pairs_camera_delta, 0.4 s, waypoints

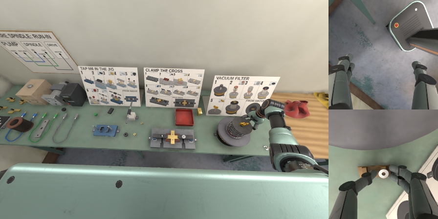R 587 110 793, 0 54 84, -42 -77 48, 27, tips 0 -23 146, 12 21 146, -12 21 146. L -328 420 654, 0 54 84, 75 56 -36, 126, tips 0 75 145, 12 -74 147, -12 -74 147. Base. Camera 1609, 0 -54 -84

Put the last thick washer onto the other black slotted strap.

R: position x=+0 y=+1 z=+0 grip=-10 thumb thumb_x=+0 thumb_y=+5 thumb_z=+0 index index_x=+0 index_y=-4 index_z=+0 middle middle_x=+0 middle_y=-5 middle_z=+0 | base forward=+0 left=+0 turn_left=+0.0
